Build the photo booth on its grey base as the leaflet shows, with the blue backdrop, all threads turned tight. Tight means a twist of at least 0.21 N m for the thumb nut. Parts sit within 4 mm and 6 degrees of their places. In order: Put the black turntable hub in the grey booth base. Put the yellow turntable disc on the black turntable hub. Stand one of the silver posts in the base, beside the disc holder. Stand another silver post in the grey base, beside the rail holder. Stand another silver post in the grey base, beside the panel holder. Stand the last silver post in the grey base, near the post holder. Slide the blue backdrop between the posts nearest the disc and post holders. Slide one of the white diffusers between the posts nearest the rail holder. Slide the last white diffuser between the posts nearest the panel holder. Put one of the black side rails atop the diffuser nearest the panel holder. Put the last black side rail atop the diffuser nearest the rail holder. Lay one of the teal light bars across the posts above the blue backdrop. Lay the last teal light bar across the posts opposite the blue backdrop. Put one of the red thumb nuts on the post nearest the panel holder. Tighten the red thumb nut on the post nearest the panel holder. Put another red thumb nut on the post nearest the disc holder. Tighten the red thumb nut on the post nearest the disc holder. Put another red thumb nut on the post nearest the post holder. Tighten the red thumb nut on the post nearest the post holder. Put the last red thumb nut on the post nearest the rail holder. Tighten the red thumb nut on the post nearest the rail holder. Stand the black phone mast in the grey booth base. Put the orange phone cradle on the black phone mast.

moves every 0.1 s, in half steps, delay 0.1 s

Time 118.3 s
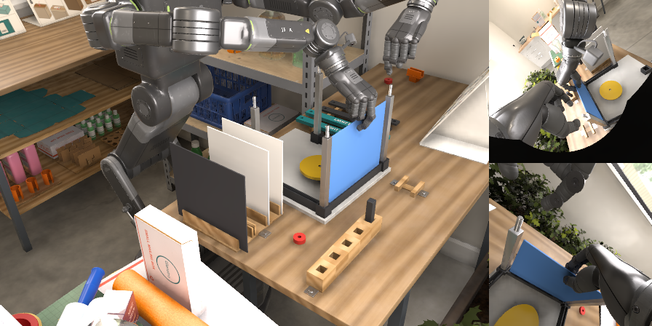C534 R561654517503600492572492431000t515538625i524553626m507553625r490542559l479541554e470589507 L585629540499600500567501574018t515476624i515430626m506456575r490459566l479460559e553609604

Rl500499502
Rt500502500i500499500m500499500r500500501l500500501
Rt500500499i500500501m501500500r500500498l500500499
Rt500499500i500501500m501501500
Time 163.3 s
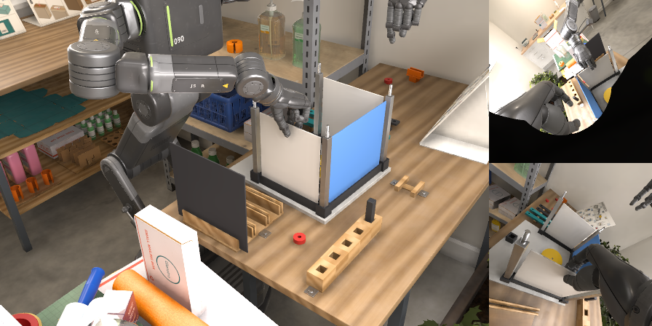C534 R519654513508600505576491564000t515540625i524553626m506555626r490542557l478541552e424596479 L585609540499600500567501574018t515476624i515430626m506456575r490459566l479460559e550588602

Ri499497499r500499503
R498498502t501504499m500499500r500499503l500499503
Rr500499503
Rt501502500i500499500r500500501l500500501
Rt501500500i501500500m500500499r500500498l500501499
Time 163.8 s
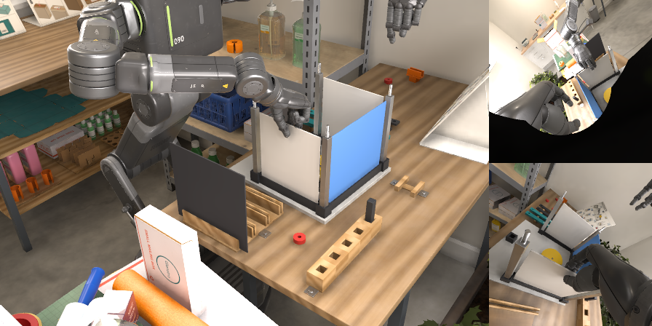C534 R519654513508600505576491564000t515540625i524554626m506556626r490541562l478540556e424596479 L585609540499600500567501574018t515476624i515430626m506456575r490459566l479460559e550588602

Rt500499500i500501500m500501500
Rt500498500i500502500m500502500r500501498
Rt500498500i500503500m500502500
Rt500497500i500503500m500503500
R500498502i500503500m500501500r500500502l500500501
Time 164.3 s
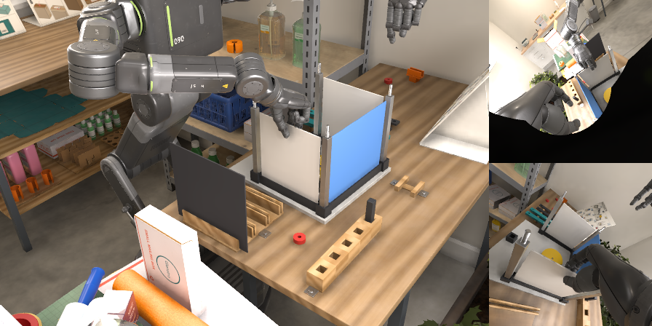C534 R519655513508600505576491564004t515537625i524556626m506558626r490542559l478541555e424596479 L585609540499600500567501574018t515476624i515430626m506456575r490459566l479460559e550588602

Rl500500502
hold
Rr500500502l500500502
hold
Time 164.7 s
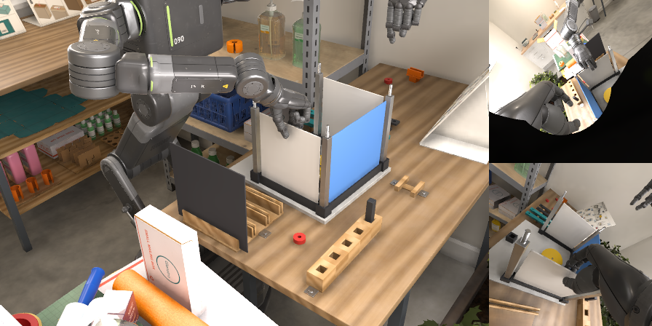C534 R519655513508600505576491564008t515535625i524559626m506559626r490542561l478541556e424596479 L585609540499600500567501574018t515476624i515430626m506456575r490459566l479460559e550588602

Rr500500502
Rr500500502
Rl501499501
hold
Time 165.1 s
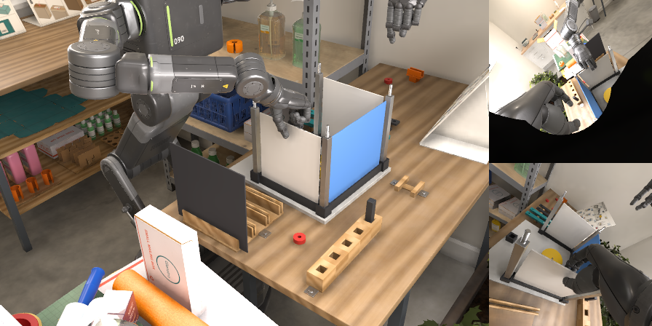C534 R519655513508600505576491564008t515535625i524559626m506559626r490542564l478541557e424596479 L585609540499600500567501574018t515476624i515430626m506456575r490459566l479460559e550588602

Rr500499501
Rl500499501
Rr500499501
Rr500499501
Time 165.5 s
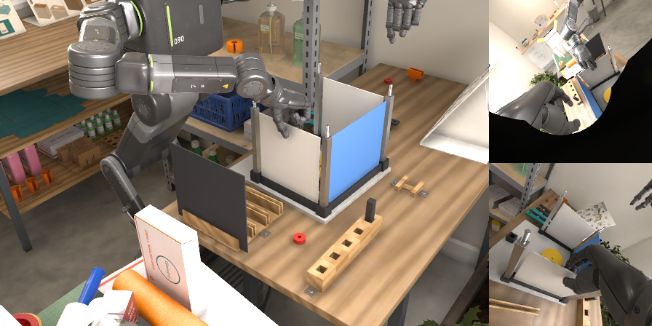C534 R519655513508600505576491564008t515535625i524559626m506559626r490541565l479540559e424596479 L585609540499600500567501574018t515476624i515430626m506456575r490459566l479460559e550588602

hold
hold
hold
hold
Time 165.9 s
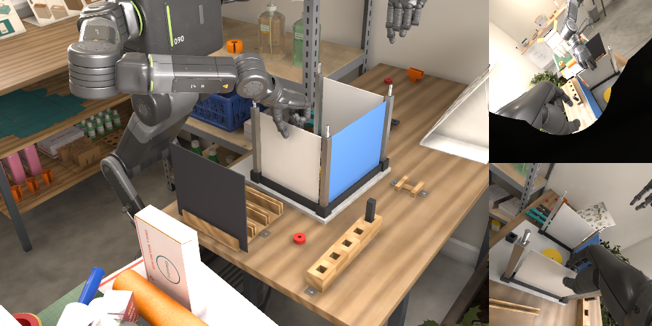C534 R519655513508600505576491564008t515535625i524559626m506559626r490540566l478539559e424596479 L585609540499600500567501574018t515476624i515430626m506456575r490459566l479460559e550588602

hold
hold
hold
R499498504t500494500i500506500m500506500
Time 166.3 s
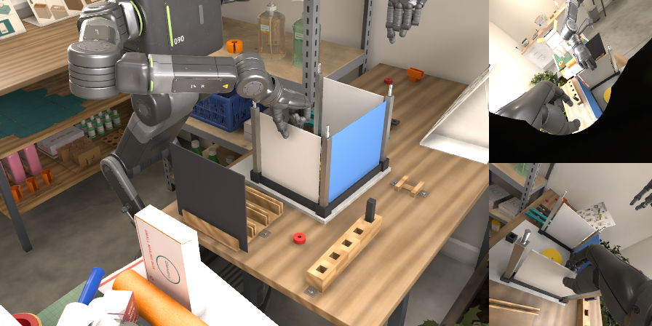C534 R519655513508600505576491564008t515535625i524559626m506559626r490540566l478539559e424596479 L585609540499600500567501574018t515476624i515430626m506456575r490459566l479460559e550588602

Rt500492500i500507500m500507500
hold
R500496502
hold
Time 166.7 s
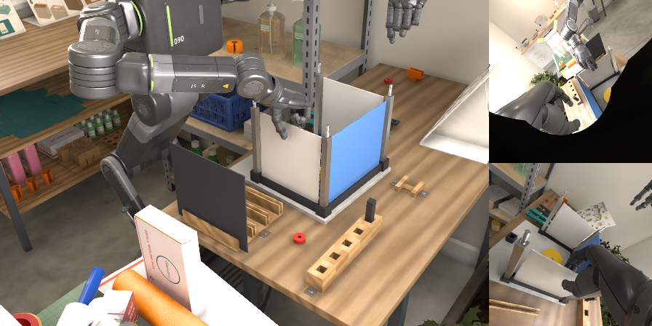C534 R519655513508600505576491564021t515529625i524565626m507565626r490540566l478539559e424596479 L585609540499600500567501574018t515476624i515430626m506456575r490459566l479460559e550588602

hold
hold
R498480502
R498462502
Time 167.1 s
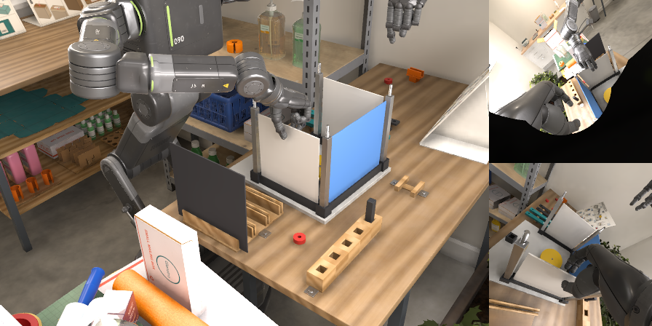C534 R520654513508600505576491564023t515528625i524566626m507566626r490540566l478539559e424596479 L585609540499600500567501574018t515476624i515430626m506456575r490459566l479460559e550588602

R498446502
R497442504
R500440502
R500444502e501472504
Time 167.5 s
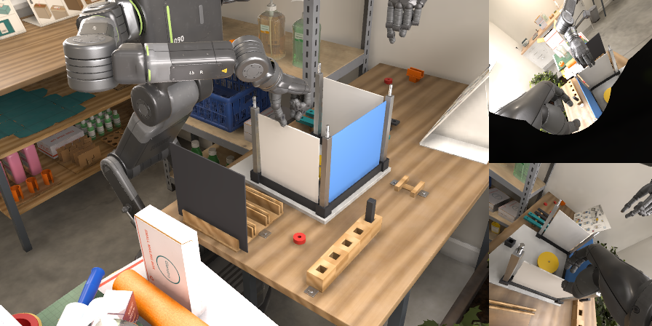C534 R519644513508600505576491564023t515528625i524566626m507566626r490540566l478539559e423593479 L585609540499600500567501574018t515476624i515430626m506456575r490459566l479460559e550588602

R500452502
R499462504
R498478502
hold
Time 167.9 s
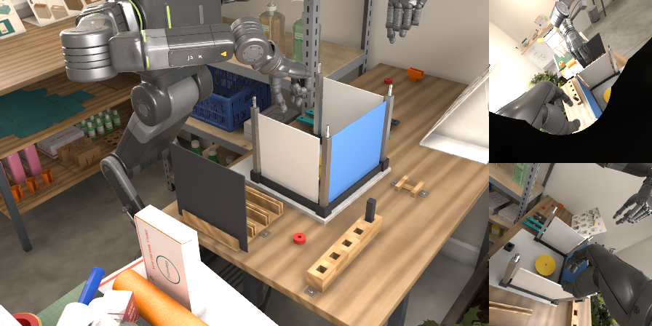C534 R520636513508600505576491564023t515528625i524566626m507566626r490540566l478539559e423588480 L585609540499600500567501574018t515476624i515430626m506456575r490459566l479460559e550588602

hold
hold
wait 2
B499497500
B497487500
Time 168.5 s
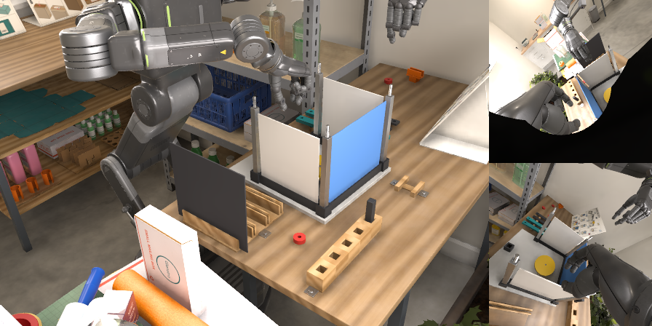C534 R519635513508600505576491564023t515528625i524566626m507566626r490540566l478539559e423588480 L585609540499600500567501574018t515476624i515430626m506456575r490459566l479460559e550588602

B494474500
B491460501
B489451501
B488445501
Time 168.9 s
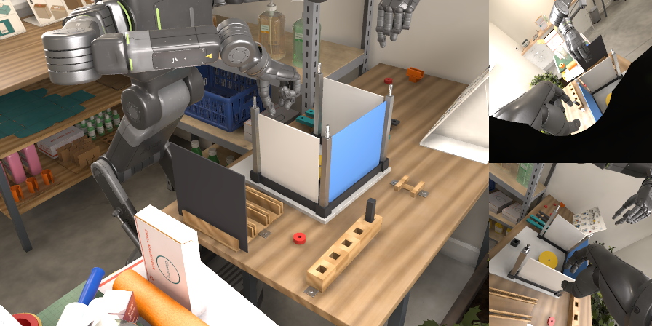C534 R510635506508600504576491564023t515528625i524566626m507566626r490540566l478539559e414588474 L576609533499600500567501574018t515476624i515430626m506456575r490459566l479460559e542588596

B488443500
B488446500
B489453501
B492464501
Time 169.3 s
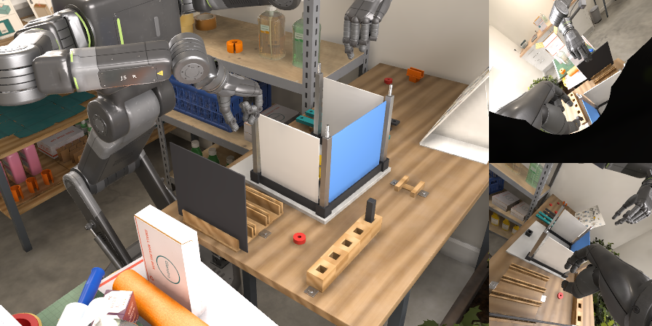C534 R490636491508600505576490564023t515528625i524566626m507566626r490540566l478539559e396588459 L555609518499600500567500574018t515476624i515430626m506456575r490459566l479460559e523588582

B495476500
B498489500
hold
hold
